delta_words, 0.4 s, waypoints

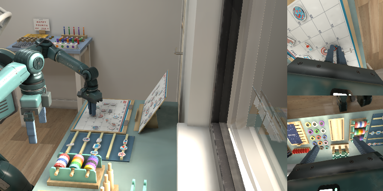R -303 499 870, 0 100 0, -5 0 100, 110. L -248 782 1534, 0 100 0, -74 0 67, 11. Base. Camera 795, 1 41 91, 100 -2 0

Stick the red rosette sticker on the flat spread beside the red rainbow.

R right 0 tipaway 0 L right 1 down 11 ccw 1 B500500500
